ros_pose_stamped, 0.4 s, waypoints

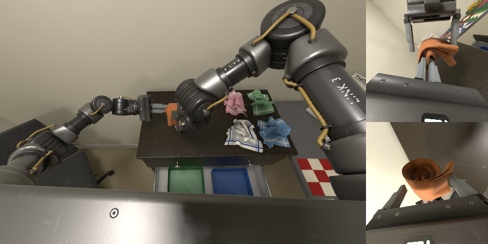R 482 40 560, 61 31 -73, -77 0 -64, 110. L 512 94 553, 0 -100 0, -54 0 -84, 8. Base. Camera 120 3 1051, 54 2 -84, 4 -100 0
right_pose: {position: {x: 0.4818, y: 0.0405, z: 0.5601}, orientation: {x: -0.694, y: 0.619, z: -0.135, w: 0.344}}
right_gripper: {position: 0.1096}
left_pose: {position: {x: 0.5118, y: 0.0939, z: 0.5525}, orientation: {x: 0.201, y: -0.679, z: 0.678, w: 0.198}}
left_gripper: {position: 0.0081}
base: {forward: 0.0000, left: 0.0000, turn_left: 0.000}

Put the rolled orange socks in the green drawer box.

right_pose: {position: {x: 0.5007, y: 0.0487, z: 0.5428}, orientation: {x: -0.693, y: 0.619, z: -0.134, w: 0.344}}
left_pose: {position: {x: 0.5119, y: 0.0939, z: 0.5525}, orientation: {x: 0.201, y: -0.678, z: 0.678, w: 0.199}}
left_gripper: {position: 0.0050}
base: {forward: 0.0002, left: 0.0000, turn_left: 0.000}
